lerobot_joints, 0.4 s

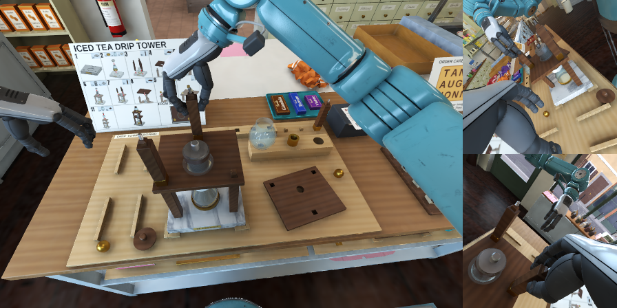R joints 88 10 -56 79 88 -86 -24, 503 39 1055, -1 -1 -100, 1 100 -1, 16, tips 14 31 124, 24 61 125, 6 62 125. L joints 80 69 -60 101 112 -77 -46, 469 304 1003, 0 0 -100, -26 96 0, 66, tips 15 -6 124, 24 -87 125, 6 -87 125. Torso joints 269. Base. Camera 159 -7 1318, 63 -6 -78, -10 -100 0
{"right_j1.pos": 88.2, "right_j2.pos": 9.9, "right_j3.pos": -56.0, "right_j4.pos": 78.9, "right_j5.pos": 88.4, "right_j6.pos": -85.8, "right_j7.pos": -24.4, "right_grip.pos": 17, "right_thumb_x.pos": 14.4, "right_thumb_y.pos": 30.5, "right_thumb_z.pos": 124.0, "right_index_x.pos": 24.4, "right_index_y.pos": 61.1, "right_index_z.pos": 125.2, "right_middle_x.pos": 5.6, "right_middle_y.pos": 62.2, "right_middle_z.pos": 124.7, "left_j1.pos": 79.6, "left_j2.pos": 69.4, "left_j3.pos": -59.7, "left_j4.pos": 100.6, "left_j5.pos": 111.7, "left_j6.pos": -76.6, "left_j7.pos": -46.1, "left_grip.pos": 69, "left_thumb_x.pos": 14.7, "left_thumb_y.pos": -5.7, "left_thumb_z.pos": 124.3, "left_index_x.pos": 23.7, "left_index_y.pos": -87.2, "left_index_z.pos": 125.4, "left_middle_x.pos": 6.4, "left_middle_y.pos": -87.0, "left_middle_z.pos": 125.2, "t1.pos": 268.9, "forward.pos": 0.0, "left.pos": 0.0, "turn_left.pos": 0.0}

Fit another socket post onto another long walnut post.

{"right_j1.pos": 88.2, "right_j2.pos": 9.9, "right_j3.pos": -56.1, "right_j4.pos": 78.9, "right_j5.pos": 88.4, "right_j6.pos": -85.8, "right_j7.pos": -24.5, "right_grip.pos": 24, "right_thumb_x.pos": 14.3, "right_thumb_y.pos": 26.3, "right_thumb_z.pos": 124.2, "right_index_x.pos": 24.2, "right_index_y.pos": 64.1, "right_index_z.pos": 125.4, "right_middle_x.pos": 5.8, "right_middle_y.pos": 65.2, "right_middle_z.pos": 124.8, "left_j1.pos": 79.6, "left_j2.pos": 69.4, "left_j3.pos": -59.8, "left_j4.pos": 100.5, "left_j5.pos": 111.7, "left_j6.pos": -76.6, "left_j7.pos": -46.1, "left_grip.pos": 69, "left_thumb_x.pos": 14.8, "left_thumb_y.pos": -5.4, "left_thumb_z.pos": 124.3, "left_index_x.pos": 23.6, "left_index_y.pos": -86.8, "left_index_z.pos": 125.4, "left_middle_x.pos": 6.3, "left_middle_y.pos": -87.3, "left_middle_z.pos": 125.3, "t1.pos": 268.9, "forward.pos": 0.0, "left.pos": 0.0, "turn_left.pos": 0.0}
